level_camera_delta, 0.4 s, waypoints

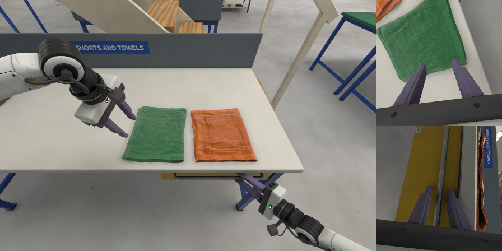R 213 625 257, -57 31 76, 1 -93 38, 30. L -202 384 331, 10 97 24, -27 26 -93, 55. Base. Head 0 49. Camera 1355, 0 76 65, 100 0 0

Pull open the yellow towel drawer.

R501501498500500500470 B500500500
